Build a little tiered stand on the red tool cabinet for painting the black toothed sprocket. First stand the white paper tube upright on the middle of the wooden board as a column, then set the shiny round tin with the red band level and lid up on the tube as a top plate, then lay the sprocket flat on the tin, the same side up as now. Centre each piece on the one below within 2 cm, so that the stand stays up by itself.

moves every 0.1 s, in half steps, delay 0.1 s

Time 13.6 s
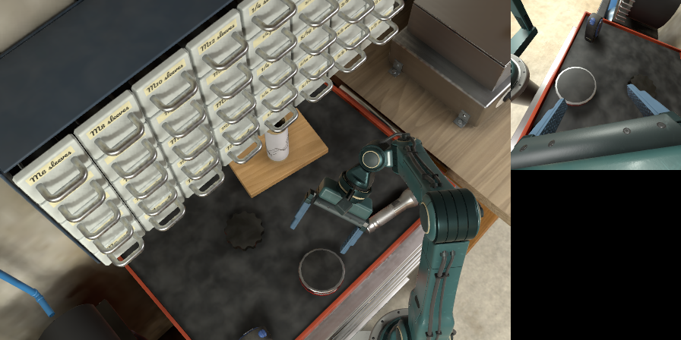C564 R512798349451572451414466538110

R505514470458508499500
R505514470458508499500
R505514472458506499500
R505516472458506497500
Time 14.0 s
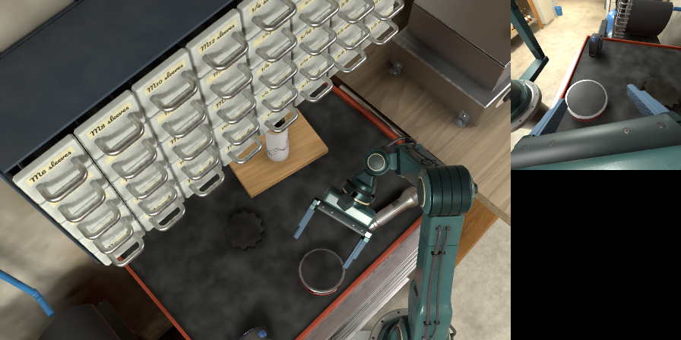C564 R513800343448555435416479550110

R501518474458504499500
R501518476462504499500
R500516482470504501500
R500510488482502500500
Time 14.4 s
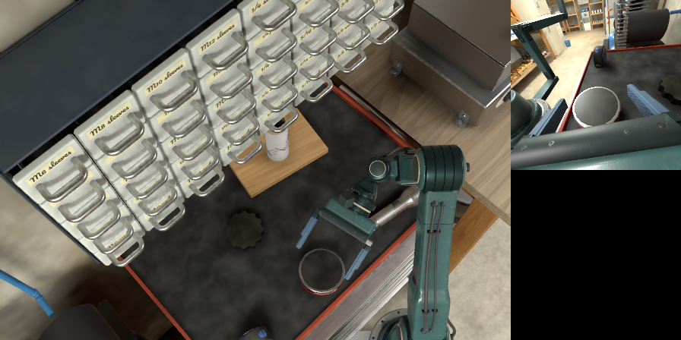C564 R514804338446536424418495557110

hold
R500502498
hold
hold
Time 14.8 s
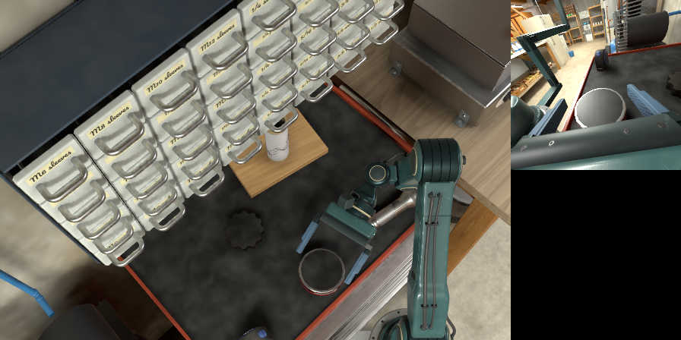C564 R514805336445530422418500558110

hold
R498512498
R496524498
R496530496
R496528496
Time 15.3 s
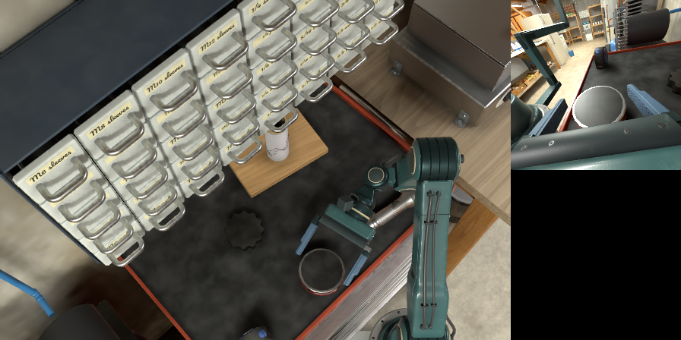C564 R514808336445530422418500558110

R498520496
R498514498500500498460
R500508498500500498460
R500506500500500500460
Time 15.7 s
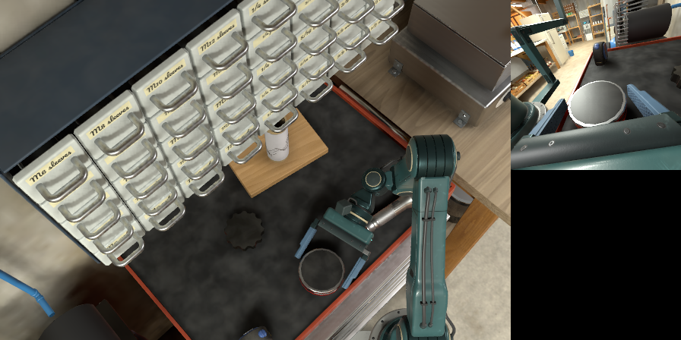C564 R513812335445530422418500558110

hold
R500502500500500500460
R500502500500500500490
R500500500500500500490
R500500500500500500490
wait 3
R498484500500502500500
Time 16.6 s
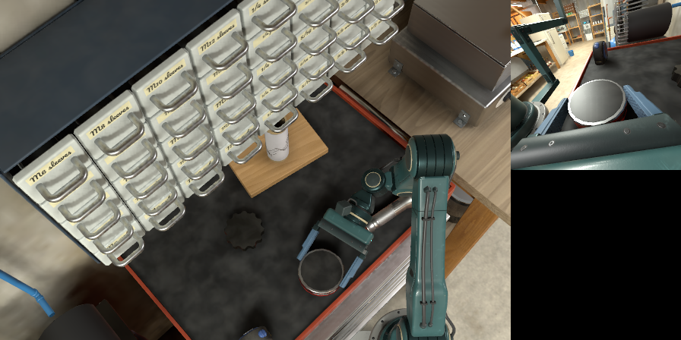C564 R513812335445530422418500558098

R496466502500504500500
R490452510500516500500
R485454520500530500500
R479460527500542500500
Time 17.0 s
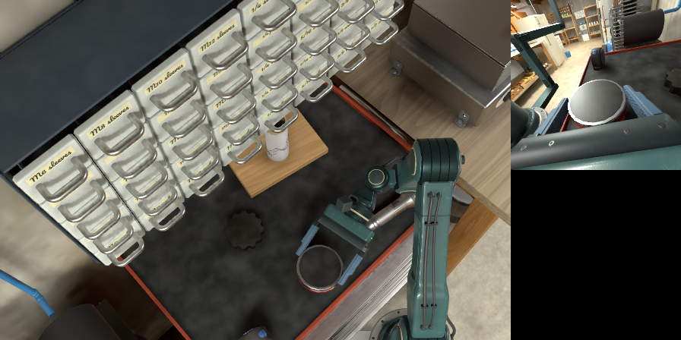C564 R512806336440531426422500563098

R475468529500544502500
R473472533500544502500
R473474537498542500500
R473472541498542500500
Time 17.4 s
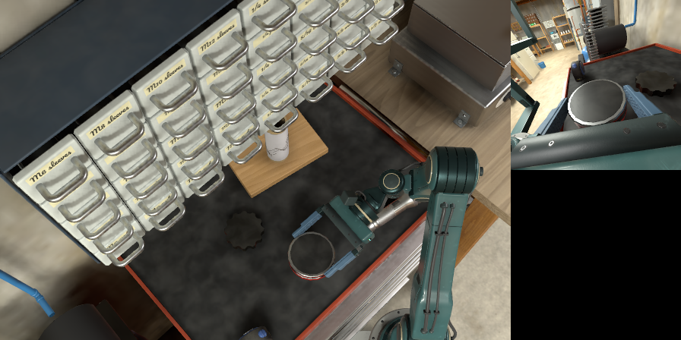C564 R507800342421530446443500582098

R473472545500542500500
R471468551500542500500
R472462557500542500500
R470452563500542502500
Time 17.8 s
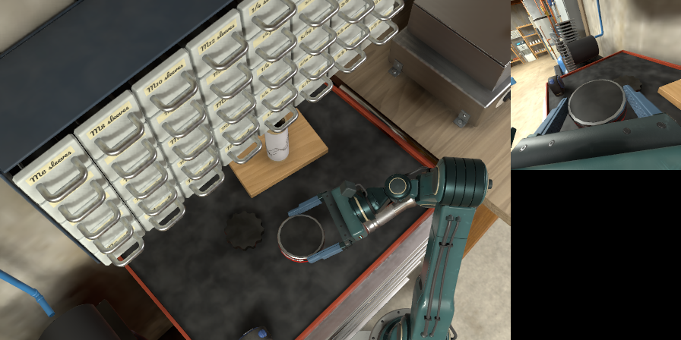C564 R501794351410531470469501595098

R472444567502542502500
R474434569502542500500
R478430569500544500500
R484428568500544500500
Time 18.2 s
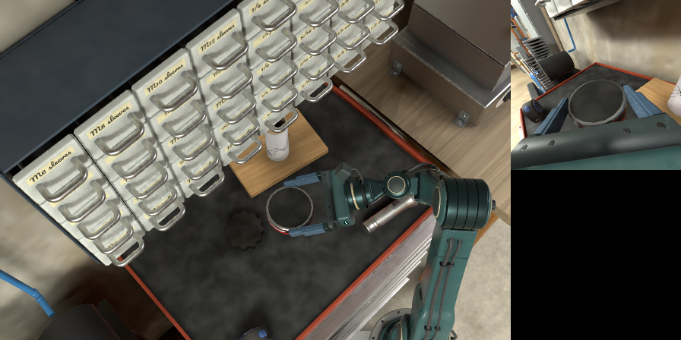C564 R496783364405531496496500600098

R488430568500544500500
R494434566500542500500
R496442564500542502500
R500452566502544502500
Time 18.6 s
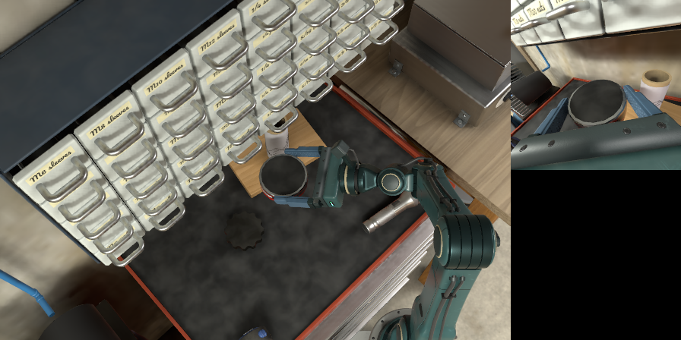C564 R494770377408531523525500597098

R500462570502544500500
R500476574500544500500
R500490578500542500500
R498504584500544500500
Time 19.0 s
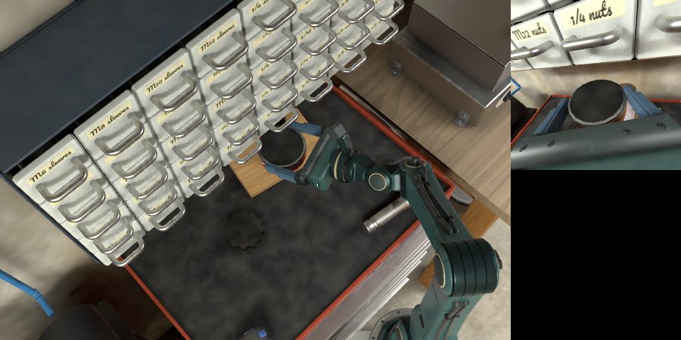C564 R494764389417530546548500588098

R496514584502542500500
R492520572502536500500
R491520556500526498500
R491514536500516498500
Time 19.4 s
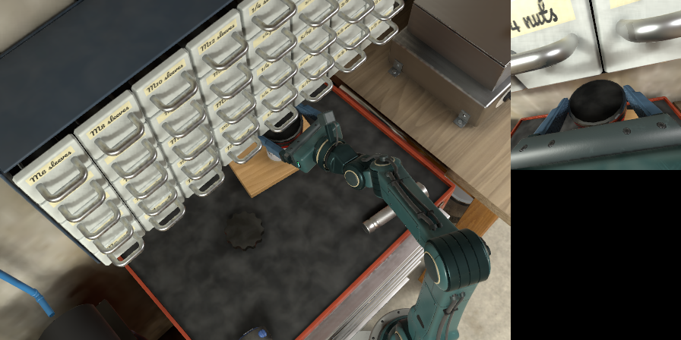C564 R493766406433530568571500570098

R495508520500510500500
R496504508
R500500502500502500500
hold
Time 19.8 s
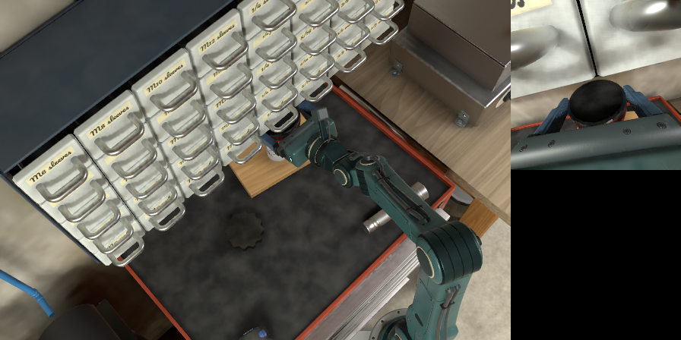C564 R492768409438530572576500565098

hold
hold
R498506500
R498510502
R498512502
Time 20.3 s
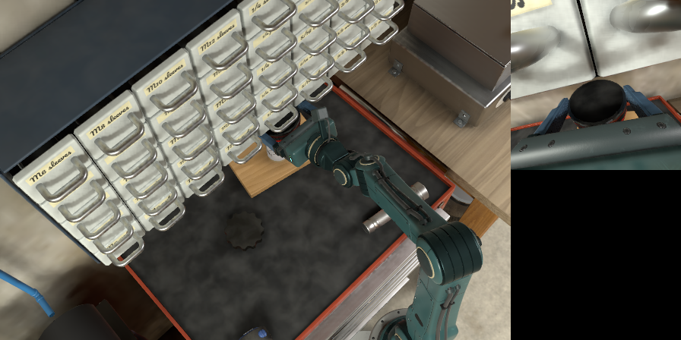C564 R492767409438530572576500565098

R500510500500500500512
R500506500
hold
hold
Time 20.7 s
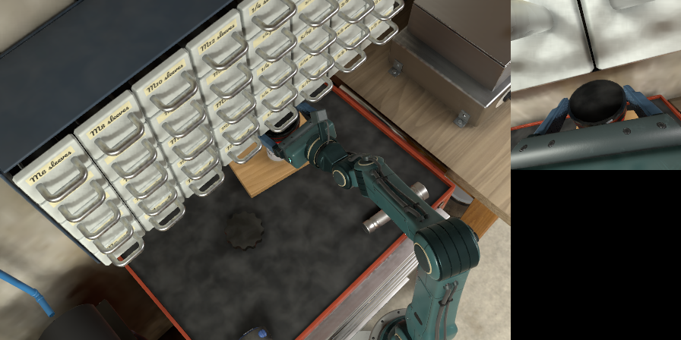C564 R491769410438530572576500565098

R500502500
hold
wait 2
R512496486
R527490469
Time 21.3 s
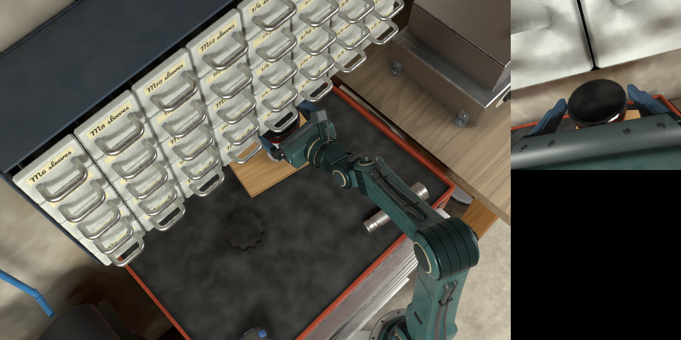C564 R491770410438530572576500565110

R545486445500498500500
R550490429498494498500
R538512413492484494500
R516536410488474490500
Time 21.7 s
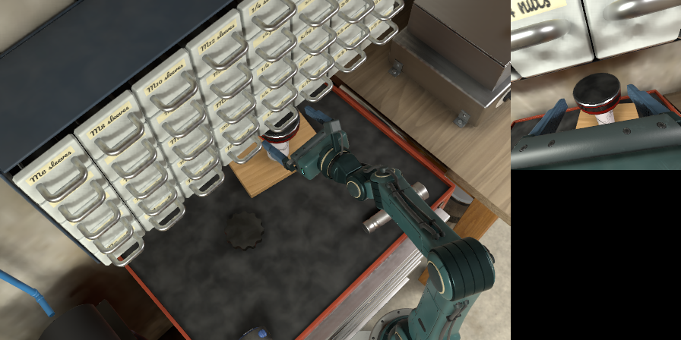C564 R497768403437530572575500566110

R494550420488466488500
R480554433488462488500
R471556445490458490500
R467558451492458494500
